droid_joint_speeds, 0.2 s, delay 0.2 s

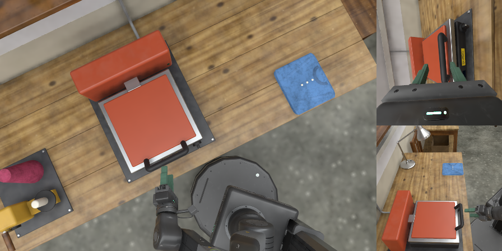R joints -14 26 131 -82 57 49, 417 -109 219, 30 -78 -55, -41 41 -81, 55. Torso joints 531. Camera 364 -219 1281, 4 -7 -100, -95 -32 -1

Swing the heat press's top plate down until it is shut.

[-0.17, -0.30, -0.15, 0.34, 0.25, -0.43, 0.50, 0.000]
